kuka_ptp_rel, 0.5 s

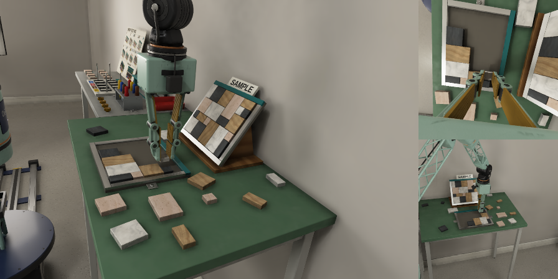R joints 51 47 96 1 38 -142, 551 -632 59, 0 2 -100, 100 0 0, 24. Torso joints 164. Base. Camera 309 -1283 384, 46 80 -38, 88 -47 8

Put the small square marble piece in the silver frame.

PTP_REL {A1 0.24, A2 0.26, A3 -0.64, A4 -0.02, A5 0.38, A6 -0.21}
GRIP(19.4)
